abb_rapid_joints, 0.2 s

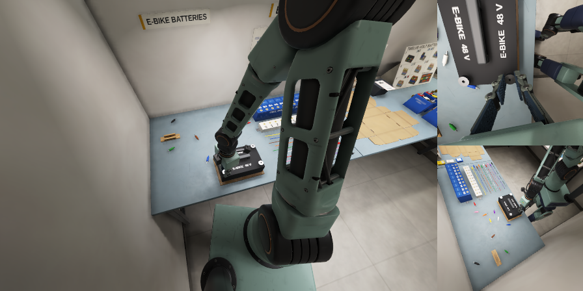R joints -9 25 21 143 -34 16 119, 283 142 105, 0 0 -100, -84 -55 0, 22. Torso joints 447. Base. Camera -10 142 751, 56 6 -83, 10 -99 0
MoveAbsJ [-9.3,25.4,21.3,142.9,-34.1,15.9,118.6], vmax, fine, tool0;
g_MoveTo 22.1;
Set_torso [447.1];
Set_base [0.0,0.0,0.0];

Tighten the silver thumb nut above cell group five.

MoveAbsJ [-15.1,24.6,15.2,143.2,-26.6,14.2,140.9], vmax, fine, tool0;
g_MoveTo 14.6;
Set_base [0.1,0.0,0.0];
